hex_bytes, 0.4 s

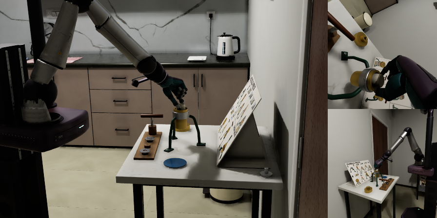R 56 454 1638, 48 85 -19, 38 0 93, 20, tips 15 21 125, 16 69 125, 6 44 73, -10 40 65, -21 40 58. Base. Camera 630, -1 28 96, 100 3 0

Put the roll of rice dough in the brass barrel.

8077FC7FC800800800C2F8017CA7FD7FD83C7FB8008008008007FF7FA800800800800800800
